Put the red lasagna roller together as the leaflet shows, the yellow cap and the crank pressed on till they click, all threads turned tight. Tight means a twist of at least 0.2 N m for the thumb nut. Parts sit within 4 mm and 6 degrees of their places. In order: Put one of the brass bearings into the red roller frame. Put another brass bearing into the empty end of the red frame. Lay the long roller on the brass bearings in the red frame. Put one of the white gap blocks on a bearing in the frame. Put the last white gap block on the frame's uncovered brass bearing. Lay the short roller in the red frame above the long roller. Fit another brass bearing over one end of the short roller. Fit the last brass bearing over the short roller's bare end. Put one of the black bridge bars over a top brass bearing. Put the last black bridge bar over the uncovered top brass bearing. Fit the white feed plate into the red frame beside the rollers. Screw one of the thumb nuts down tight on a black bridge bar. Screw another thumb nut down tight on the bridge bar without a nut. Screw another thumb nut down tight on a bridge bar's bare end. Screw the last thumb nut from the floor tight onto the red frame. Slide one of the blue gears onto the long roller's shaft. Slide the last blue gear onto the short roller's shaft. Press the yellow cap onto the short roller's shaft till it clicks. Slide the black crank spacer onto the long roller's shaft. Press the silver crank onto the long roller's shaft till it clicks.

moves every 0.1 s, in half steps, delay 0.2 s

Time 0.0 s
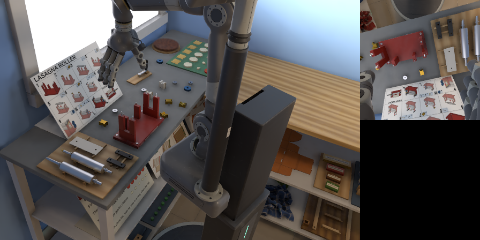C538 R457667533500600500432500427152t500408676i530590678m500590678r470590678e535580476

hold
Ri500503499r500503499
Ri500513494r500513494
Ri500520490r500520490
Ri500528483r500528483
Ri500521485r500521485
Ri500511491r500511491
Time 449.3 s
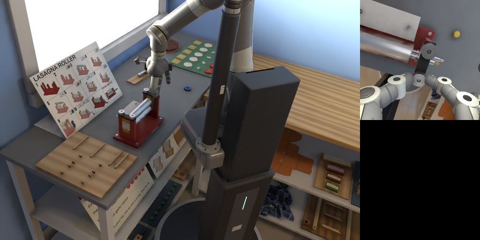C538 R487712571500600498525502597017t500477674i530603673m500517676r470603673e553581531

R500500498
hold
hold
R500500498498520500500
R500500498498534500500
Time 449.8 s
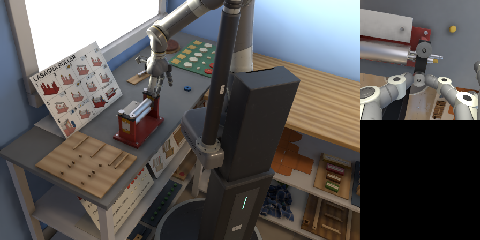C538 R487712570499600498534502594017t500477674i530599675m500517677r470599675e553581531

R501500496500524500500
R501500496500510500500
hold
R500500498
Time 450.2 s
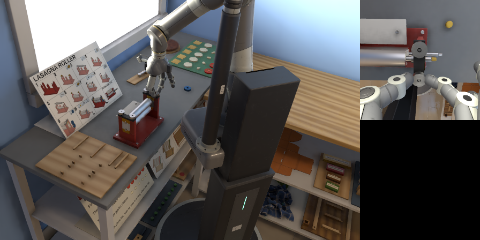C538 R487712570499600498548502587017t500477674i530599675m500517677r470599675e553581530

R500500498500506500500
R500500498500520500500
R500500498500532500500
R500500498500524500500
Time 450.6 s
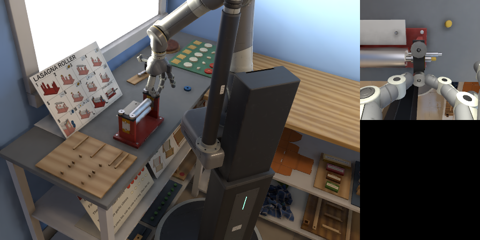C538 R487712570499600498554502584017t500477674i530599675m500517677r470599675e553581530

hold
hold
Rt500524490m500463481
Rt500508497m500486495
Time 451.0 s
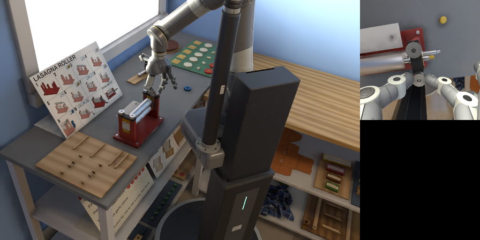C538 R487712570499600499561502579017t500477674i530599675m500517677r470599675e553581530

Rt500499500m500501500
R500500498t500498500m500501500
Rt500497500m500502499
Rt500496500m500502499
Rt500493501i500512493m500508500r500512492
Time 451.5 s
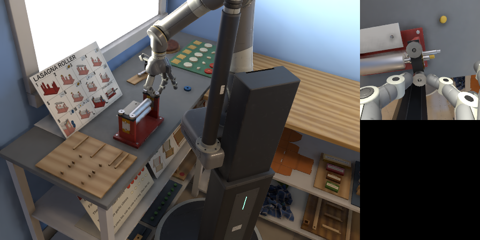C538 R487712570499600499562502578023t500475674i530599675m500521678r470599675e553581530

Rt500495501i500515491m500509501r500515491
Rt500497501i500514491m500506501r500516490
Ri500509493r500513490
Ri500506495r500507494
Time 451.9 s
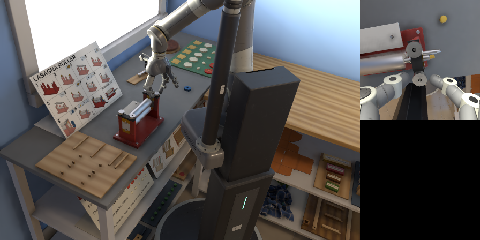C538 R487712570499600499562502578036t500469675i530614666m500529678r470616664e553581530

Ri500505496r500508493
Ri500506495
Rr500508493
R500496500i500505496r500505496
R501478504i500505496
